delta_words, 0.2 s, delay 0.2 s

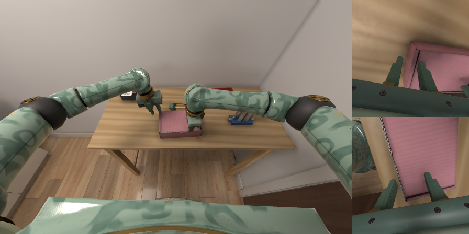R 67 490 328, -3 99 16, -9 -16 98, 54. L -103 490 404, 18 98 4, 98 -18 3, 30. Base. Head 2 53. Camera 1409, 0 80 60, 100 0 0

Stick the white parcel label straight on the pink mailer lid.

R right 23 up 52 away 69 tipnear 9 tipleft 7 close 40 L left 57 up 21 away 25 tipaway 14 cw 22 tipleft 15 B500500500
